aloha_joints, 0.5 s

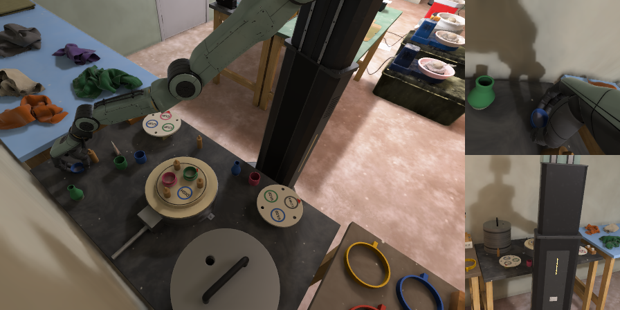R joints 24 41 34 -4 -38 6, 757 -291 25, 0 0 -100, 88 -47 0, 41, tips 19 23 149, 31 83 150, 8 83 150, -14 48 80. Torso joints 668. Base. Camera 622 469 816, -41 -48 -78, -82 57 8
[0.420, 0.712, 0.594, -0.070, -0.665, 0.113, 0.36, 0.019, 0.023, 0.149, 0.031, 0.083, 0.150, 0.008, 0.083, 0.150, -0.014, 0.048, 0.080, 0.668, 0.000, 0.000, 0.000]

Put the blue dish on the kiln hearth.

[0.418, 0.648, 0.807, -0.047, -0.813, 0.079, 0.22, 0.020, 0.034, 0.148, 0.030, 0.079, 0.149, 0.008, 0.080, 0.149, -0.014, 0.048, 0.073, 0.668, 0.000, 0.000, 0.000]
